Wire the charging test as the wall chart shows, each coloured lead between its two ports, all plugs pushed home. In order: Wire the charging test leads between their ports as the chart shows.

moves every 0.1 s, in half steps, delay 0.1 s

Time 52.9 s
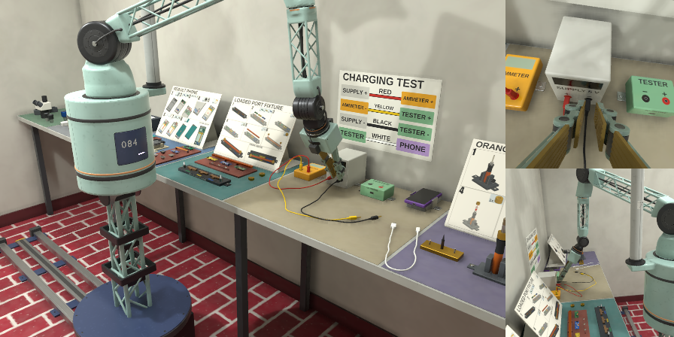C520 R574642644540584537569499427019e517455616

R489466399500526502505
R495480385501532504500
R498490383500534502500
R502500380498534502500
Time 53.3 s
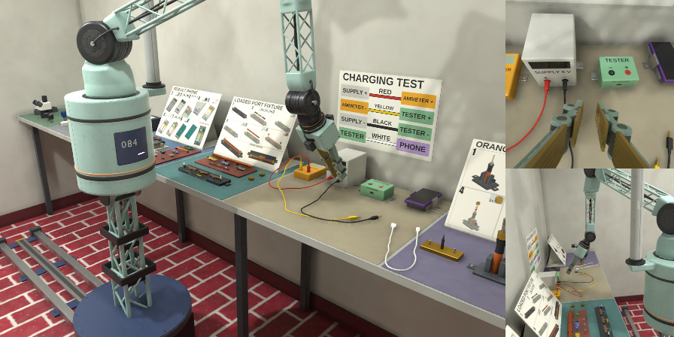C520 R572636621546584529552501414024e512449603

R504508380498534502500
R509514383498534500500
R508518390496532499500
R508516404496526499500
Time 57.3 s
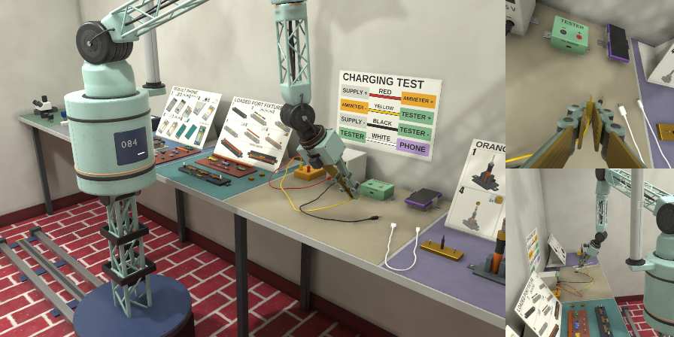C520 R578638587559580515565466432010e508454583

R530482536457420470500
R530488536455420468500
R532490536454422466500
R532492536456424464500
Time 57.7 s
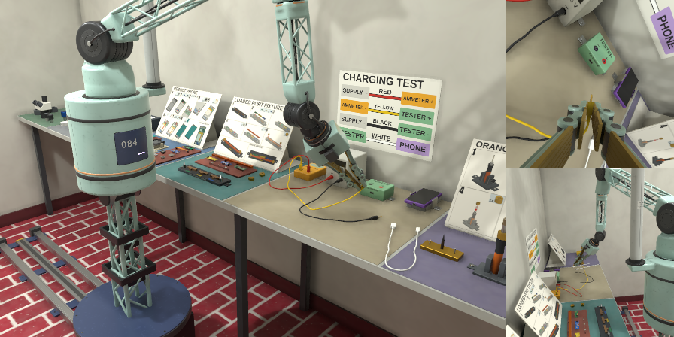C520 R585633596562574526576435501010e508456583

R530494536456426462500
R532496538456426460500
R530498538453426459500
R532502538453428457500
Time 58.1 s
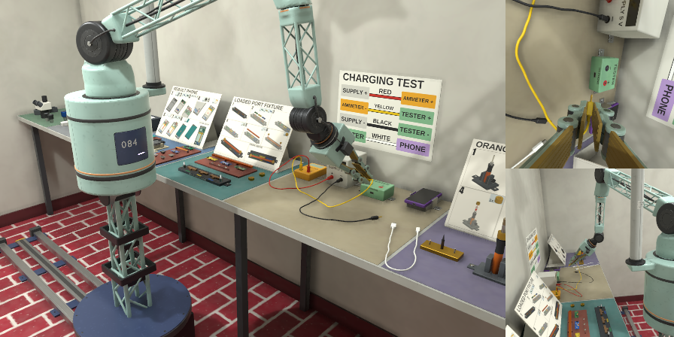C520 R591631604564567537540430559010e510460583

R532504538455430454500
R534508539456430452500
R537510541456432450500
R539514543458434448500
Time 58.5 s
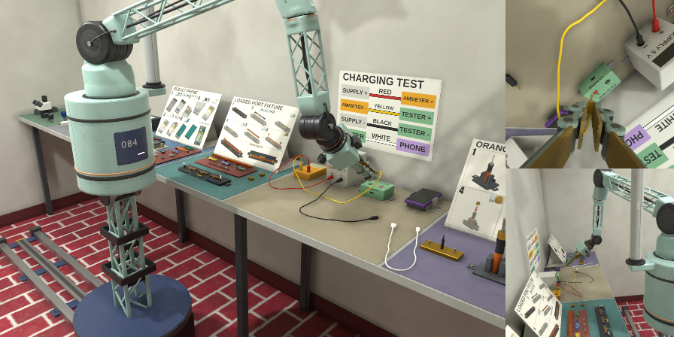C520 R598632612563561548480453586010e514469584

R537518545460438449500
R534524539465448455500
R531526534474462463500
R526524526484478476500
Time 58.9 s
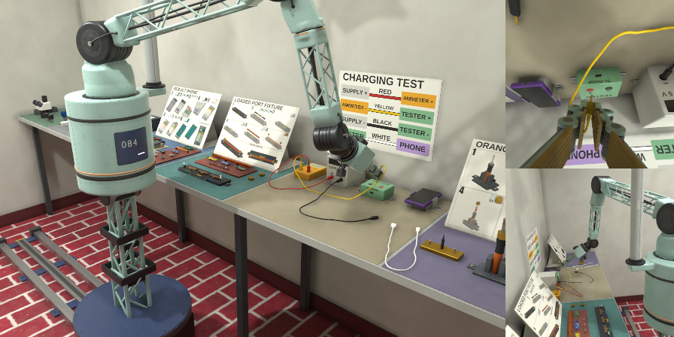C520 R606636621559556558434491575010e518479586

R519520519494492489500
R510512511
hold
R500502500500500500500
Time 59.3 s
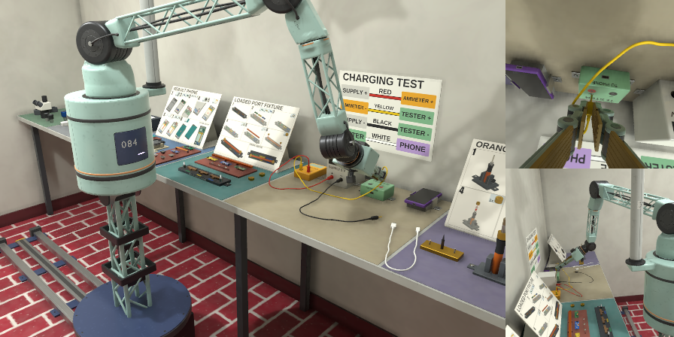C520 R609639624560554560429500571010e520484587

hold
hold
hold
R500504500
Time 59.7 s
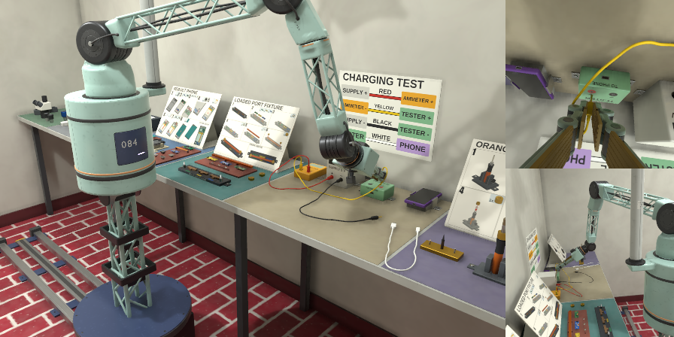C520 R609640624559554560429500570010e520484587

R500508500
R500510500
R500508500
R500508500
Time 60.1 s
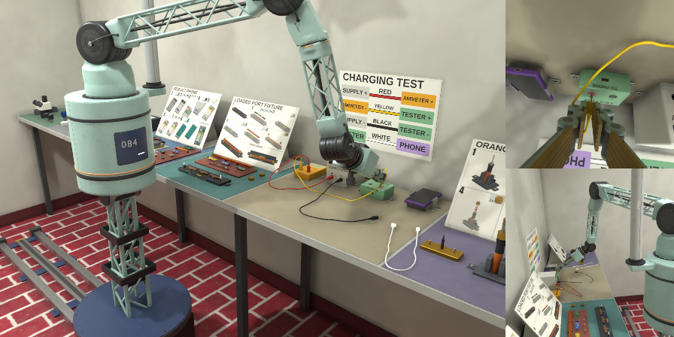C520 R609641624559554560429500570010e520486587

R502510500
R500512500
R500512500
R500514500
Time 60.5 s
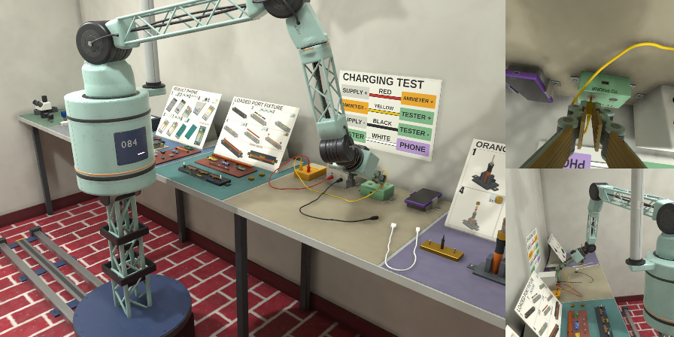C520 R609643624559553560429500570010e520487587

R500516500
R500514500
R500516500
R500518500
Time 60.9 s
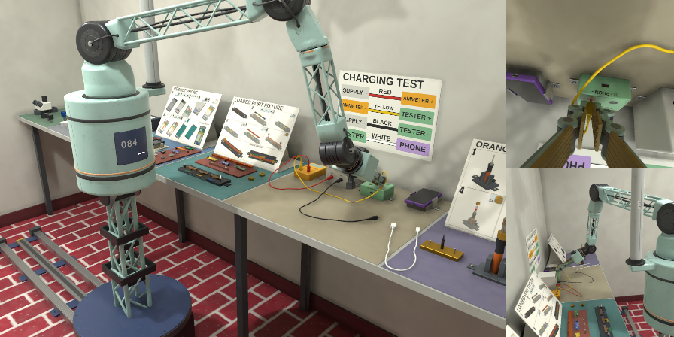C520 R609644624560553561429500570010e521489586

R500520500
R500518502
hold
hold
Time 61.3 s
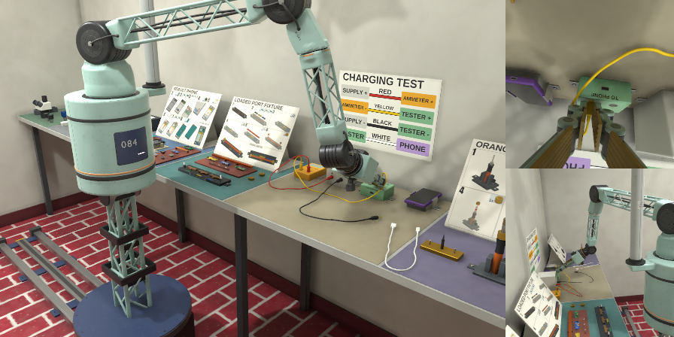C520 R609645624560552561429500570010e521490586

R500506500
R500502500496500503510
R500502500498500502509
hold
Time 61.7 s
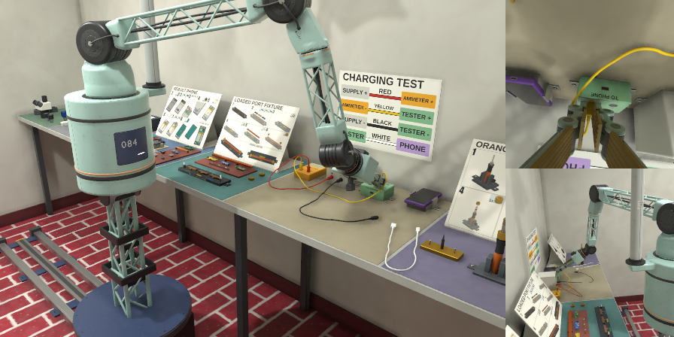C520 R609645624560553560429500570010e521490587

hold
R498498498
R491490491
R481482481500502500500
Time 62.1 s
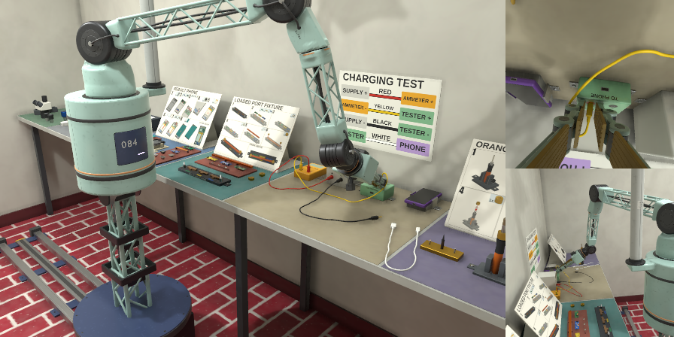C520 R609645624559553560429500570019e520489586

R469470468503506506500
R462464463508510513500
R464460465521526529500
R469464468533542548505
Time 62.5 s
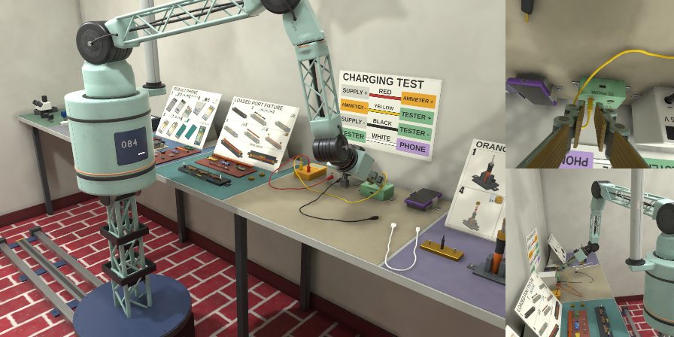C520 R602639617560555558434493575019e516479581

R479466479540548553500
R488466486540550553500
R494470485540550549500
R495476479537552547500
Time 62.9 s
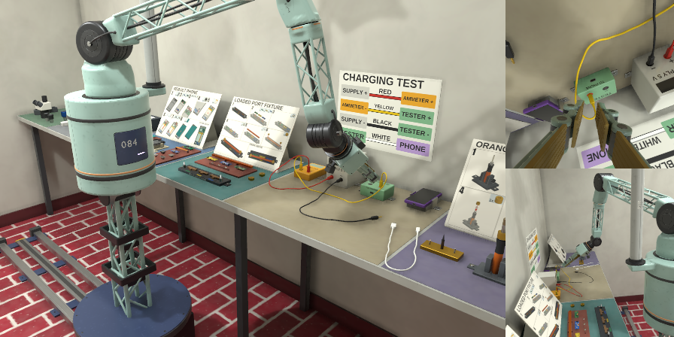C520 R598632612559561553475452584024e513467582

R494486471537554547500
R496490470537556545500
R497496468537558543500
R495498468537558543500
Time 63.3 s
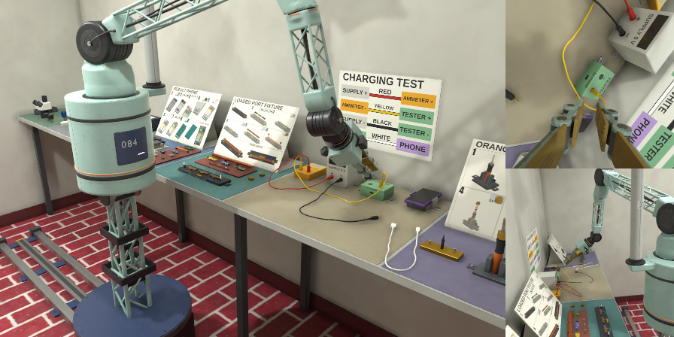C520 R597629607558566547526430566024e510461582

R495498468537558541500
R495500466534560539500
R495504468534562537500
R496506470534564537500
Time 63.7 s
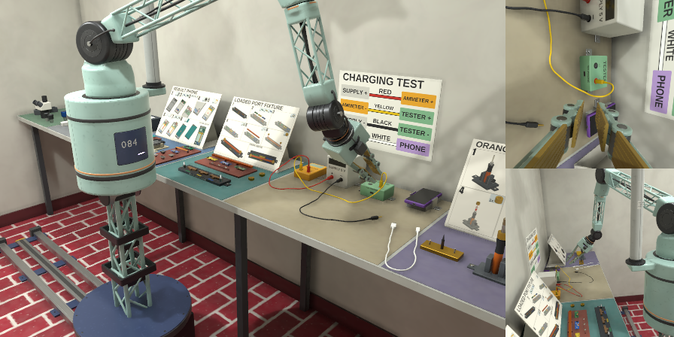C520 R596629600557571541568431525024e509458582

R493510469534564537500
R493512469534564535500
R495516468533566533500
R497518470533566531500
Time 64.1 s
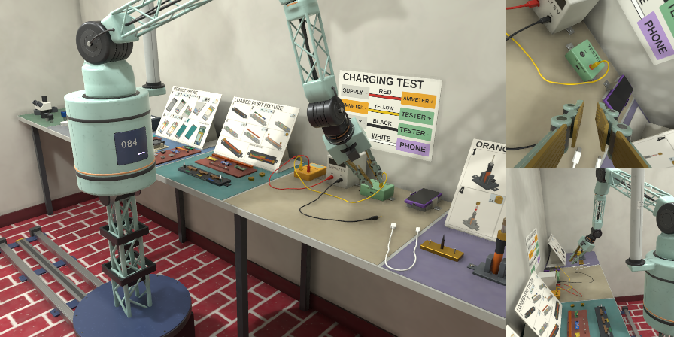C520 R595631593555576533583452472024e508457582

R496522470533566529500
R496526470533568529500
R496528472530564526500
R496528474524556523500
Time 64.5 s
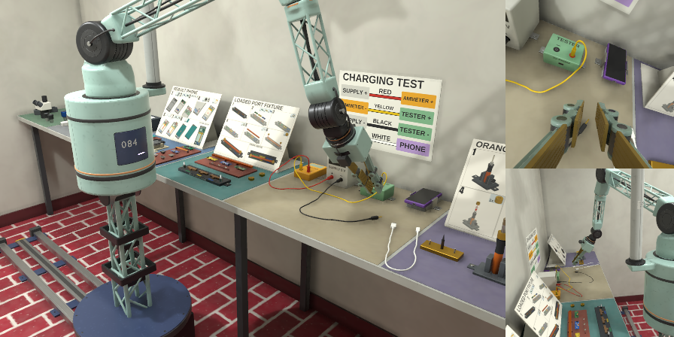C520 R594635588553580528569479431024e509458581

R497526478519544517500
R498520484512532512500
R499514490505518507500
R499504496
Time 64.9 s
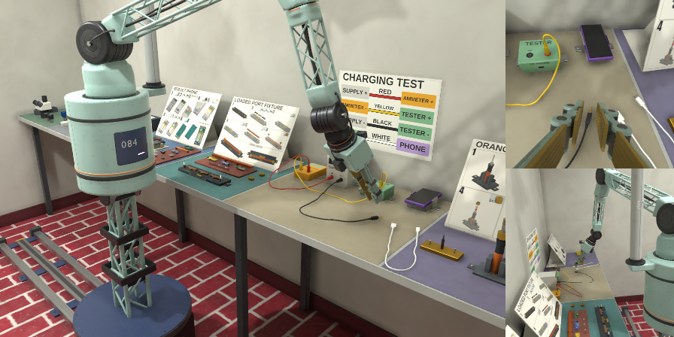C520 R593641583550583523542500409024e510461581

R500500498500502500500
hold
hold
R500514500498504500500
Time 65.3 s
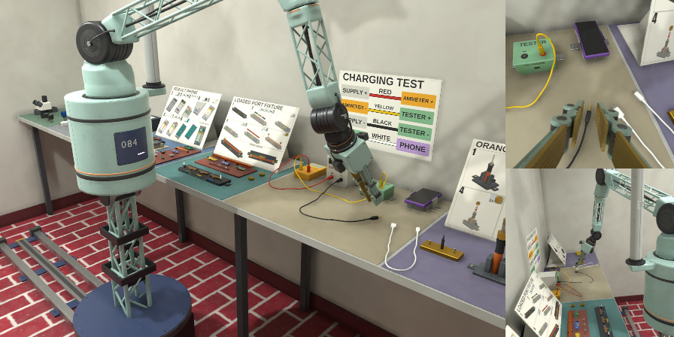C520 R593641582550583522540500408024e510461581

R500532500500508500500
R500550500500512500500
R500554498500514500500
R500548500498510498500
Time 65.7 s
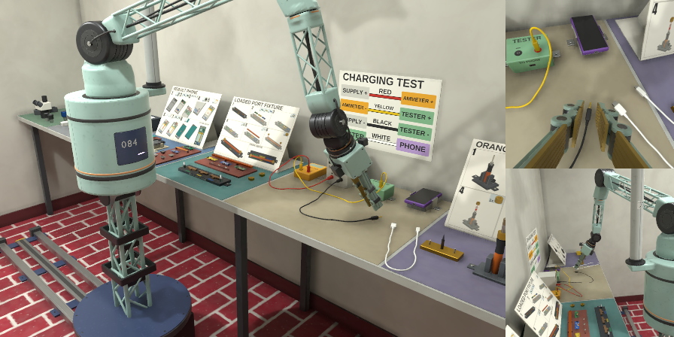C520 R593649582551584519534501406024e513468581

R500538500
R500524500
R500512500500502500500
hold
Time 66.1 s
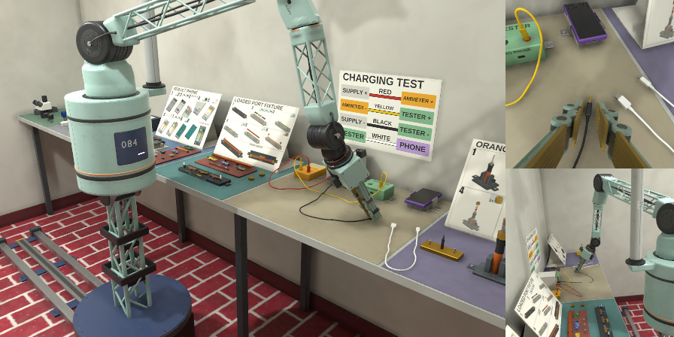C520 R593656582552583517532500405024e514473581

hold
hold
R500500502500500500476
hold
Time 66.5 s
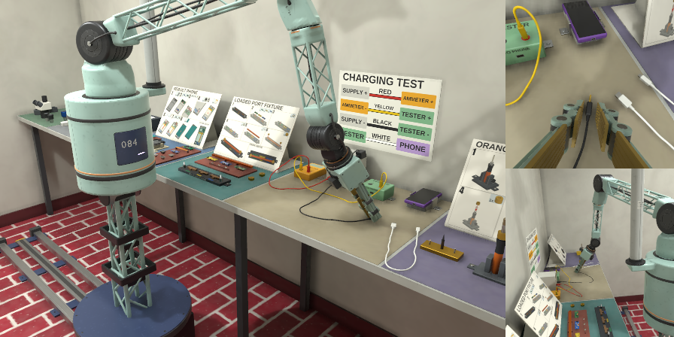C520 R593656582552583517531500405024e515473582

hold
hold
hold
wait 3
R500484500
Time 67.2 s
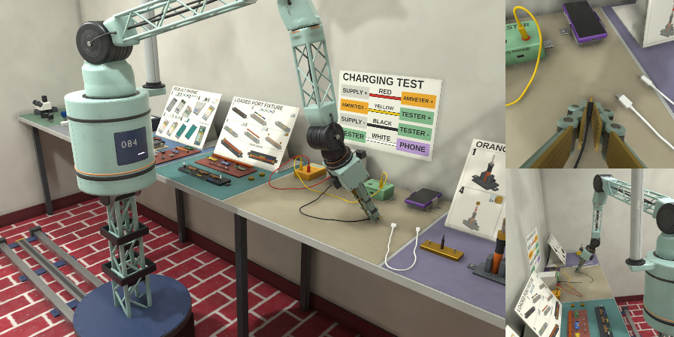C520 R593656582552583517531500405010e515473582

R500466500498496498500
R498450500489478494500
R499444504478458487500
R498442510471440482500
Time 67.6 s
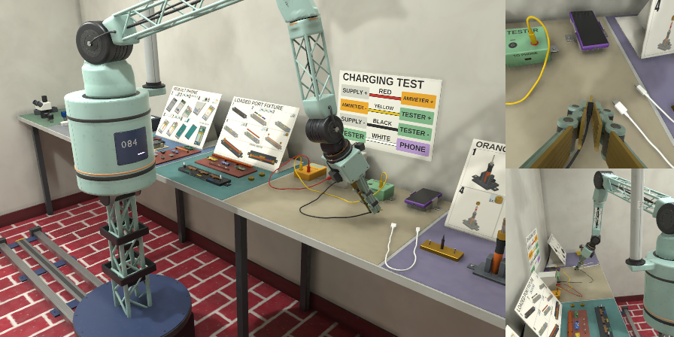C520 R593647583554582518545490411010e512466582

R498442516466430477500
R497450523464426475500
R496460529464426473500
R495470535464426473500
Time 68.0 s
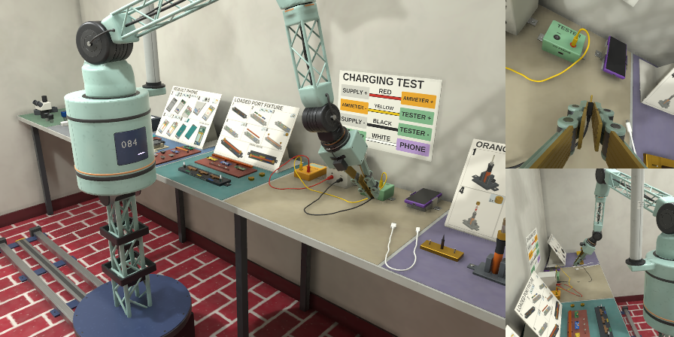C520 R592636587557578525577459452010e509458581

R494478539463426471500
R496484543465426469500
R498488543465428469500
R500492542465428467500
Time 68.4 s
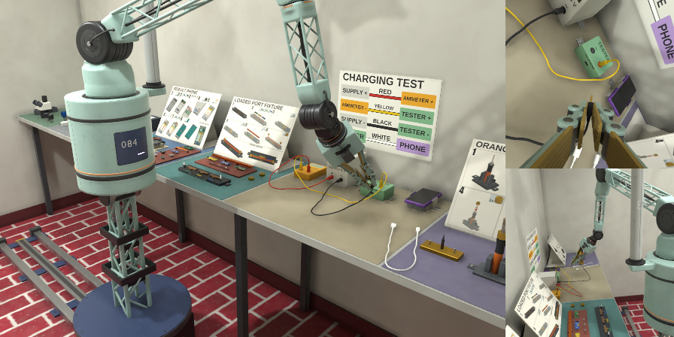C520 R591632596558574534576436510010e508457582

R504496542464428463500
R506498542464428461500
R509500543463428457500
R509502545463428455500
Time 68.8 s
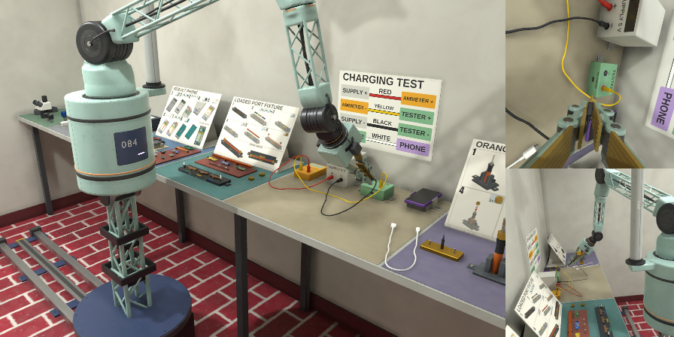C520 R593631605557569544537430561010e510461582

R511502545465430453500
R513504545465432453500
R513508547464434451500
R513508549466434447500
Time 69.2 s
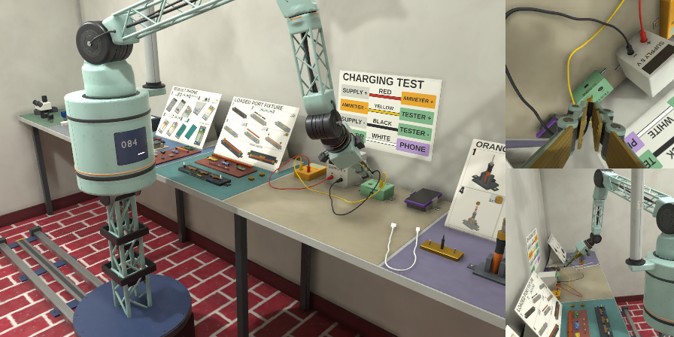C520 R595632613555564553485445582010e512465583

R516512552465436445500
R520516552467438444500
R522520549472446450500
R520522541478456459500
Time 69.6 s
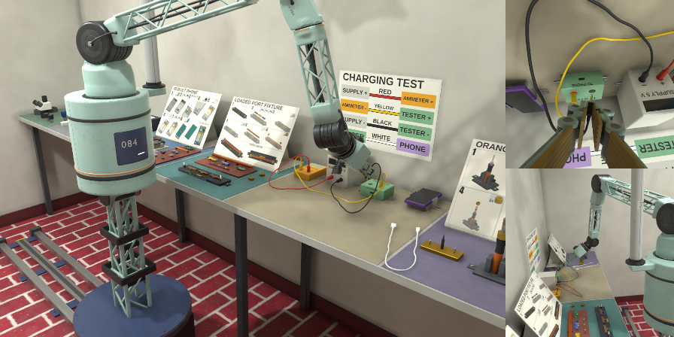C520 R599636626551558564429487569010e517476586

R519522534488474474500
R516522526494490489500
R510512513
R503504504500502498500
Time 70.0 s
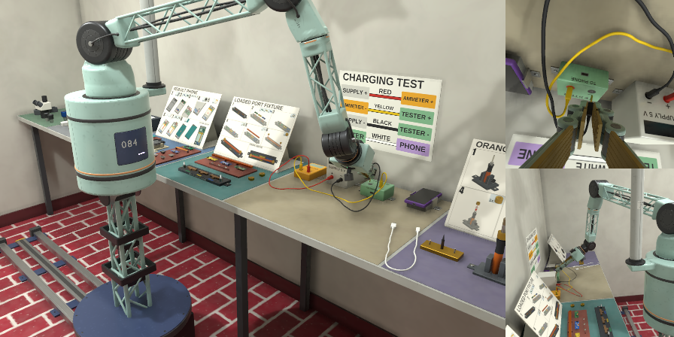C520 R602639631550555567420500560010e520483589

hold
hold
hold
R500502500
R500508500
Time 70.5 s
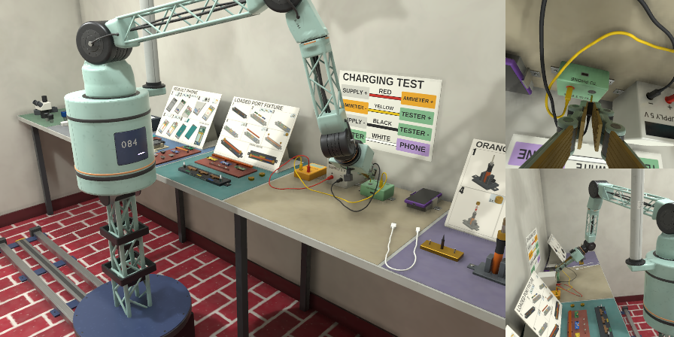C520 R602640631550555567420500560010e520483589

R500510500
R500510500
R500508500
R500510500
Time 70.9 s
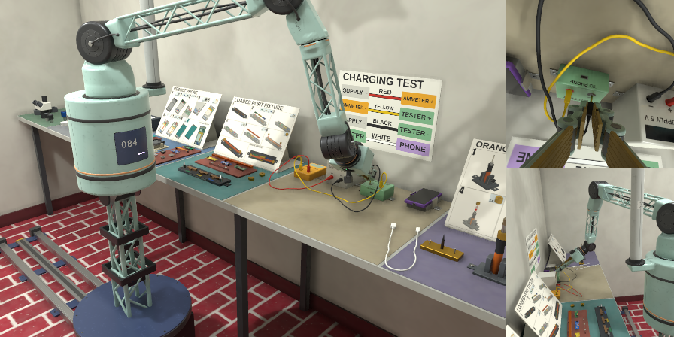C520 R602642631550555567420500560010e520485588

R500512500
R500512500
R500512500
R500512500
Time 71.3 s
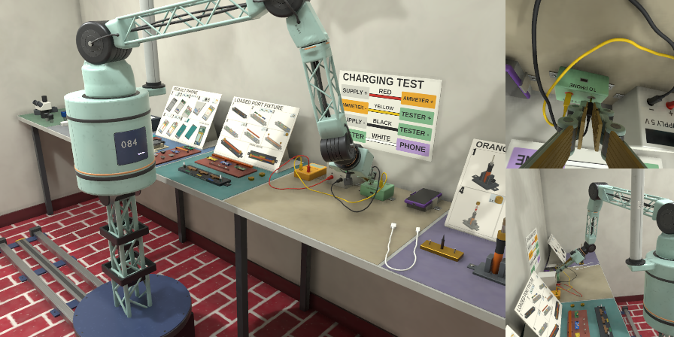C520 R602643631550555567420500560010e521487588

R500512500
R500516500
R500518500
R500520500
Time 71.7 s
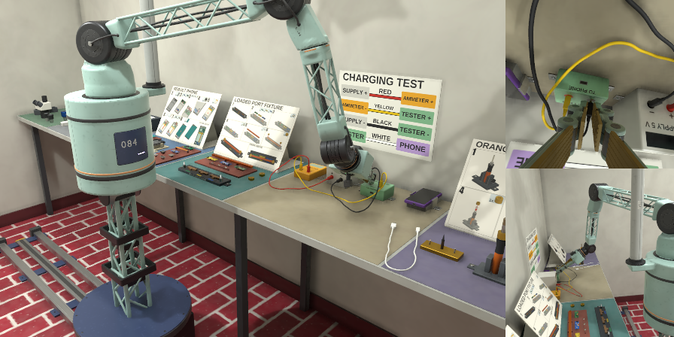C520 R602644631550554567420500560010e521489587

hold
R500512500
hold
hold
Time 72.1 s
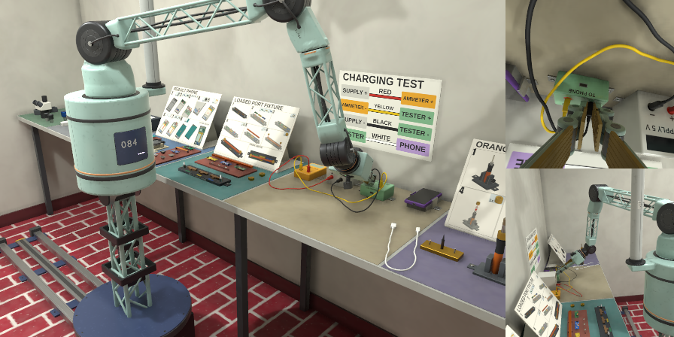C520 R602645631551554567420500560010e521489587

R500506500
R500502500496500503510
R500502500498500502509
hold
hold
